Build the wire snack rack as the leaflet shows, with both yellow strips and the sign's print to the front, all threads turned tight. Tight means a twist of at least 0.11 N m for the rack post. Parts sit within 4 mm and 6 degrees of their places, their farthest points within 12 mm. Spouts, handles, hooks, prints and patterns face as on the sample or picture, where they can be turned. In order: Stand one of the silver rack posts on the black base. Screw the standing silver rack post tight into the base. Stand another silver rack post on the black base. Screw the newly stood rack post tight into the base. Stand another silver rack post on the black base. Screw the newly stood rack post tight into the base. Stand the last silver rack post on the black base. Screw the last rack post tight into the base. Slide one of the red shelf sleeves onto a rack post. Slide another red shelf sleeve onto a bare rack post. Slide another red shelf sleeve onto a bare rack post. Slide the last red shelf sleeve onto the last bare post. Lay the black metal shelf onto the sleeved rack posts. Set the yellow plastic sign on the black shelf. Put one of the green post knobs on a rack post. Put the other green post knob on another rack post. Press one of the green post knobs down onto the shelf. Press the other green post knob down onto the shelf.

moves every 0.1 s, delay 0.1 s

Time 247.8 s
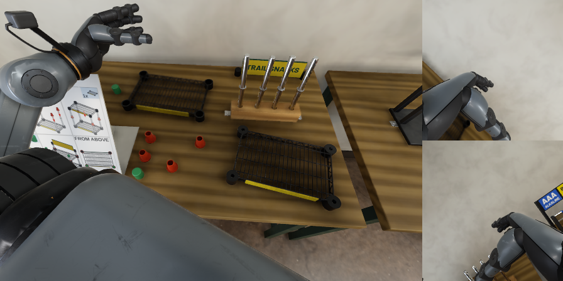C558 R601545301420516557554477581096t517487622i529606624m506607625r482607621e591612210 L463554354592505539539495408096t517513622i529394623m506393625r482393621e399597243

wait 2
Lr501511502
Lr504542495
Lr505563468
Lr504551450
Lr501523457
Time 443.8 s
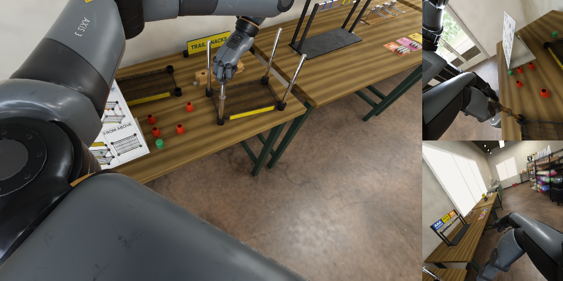C558 R625561283475554580595500530096t517487622i529606623m506607625r482607621e593602181 L512605371500600500569500572003t525462623i525440626m506446624r486457556e460537340

hold
Lt500502500i500499500m500498500
Lt499502500i500499500m500497500
Lt500503500i500497500m500496500
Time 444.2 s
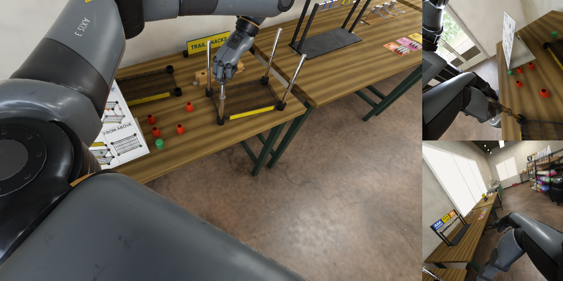C558 R625561283475554580595500530096t517487622i529606623m506607625r482607621e593602182 L512605371500600500570500572008t525465623i525437626m506444624r487458557e460537341

Lt496511500i501491499m500487500r500501504
Lt494512500i501490498m500484500r500501505
Lt494508500i501494499m500490500r500501506
Lt496504500r500500505
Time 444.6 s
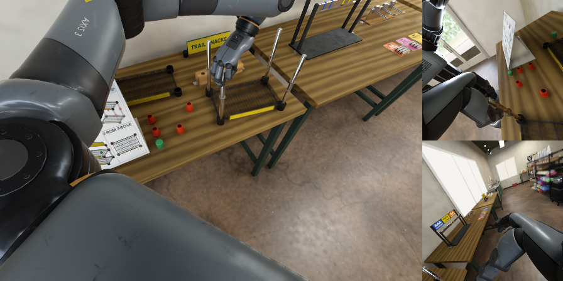C558 R625561283475554580595500530096t517487622i529606623m506607625r482607621e593602182 L512605371500600500570500572030t521475623i526429625m506430624r487460562e460537340

Lt497501500i500501500r500500504
L500499499
L500494499
L500488500e500487497
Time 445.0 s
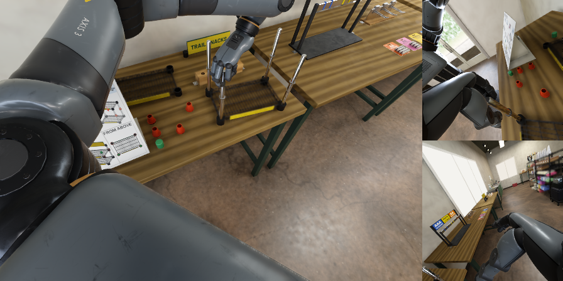C558 R625561283475554580595500530096t517487622i529606623m506607625r482607621e593602181 L512604371500600500570500572032t517477623i526429625m506428624r487460566e460537340

L500481500e501484497
L500476499e499486497
L500478499e498488497
L500484500e500489497
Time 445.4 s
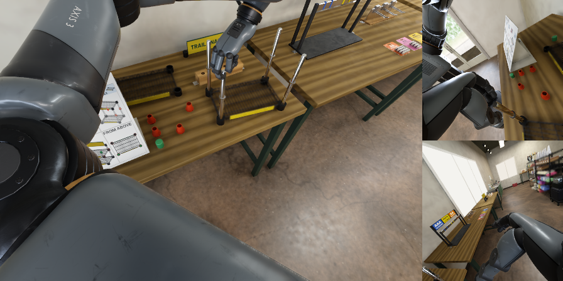C558 R625560283475554580595500530096t517487622i529606623m506607625r482607621e594602182 L512596371500600500570500572032t517477623i526429625m506428624r487460566e460532340

L499491500e500493498
Le500497499
hold
L501500500500500499500
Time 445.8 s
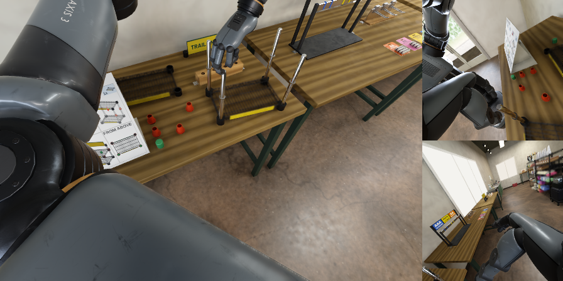C558 R625560283475554580595500530096t517487622i529606623m506607625r482607621e593602182 L512593371499600500570500572032t517477623i526429625m506428624r487460566e460528339

hold
hold
B500500505
B500500516
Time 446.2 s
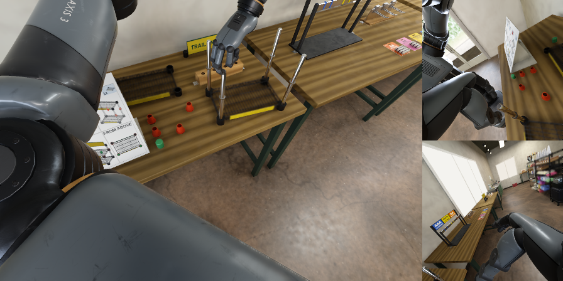C558 R625560283475554580595500530096t517487622i529606623m506607625r482607621e594602182 L512593371500600500570500572032t517477623i526429625m506428624r487460566e460528339

B500500532
R498500502 L497500501 B500500547
B500500559
B500500567
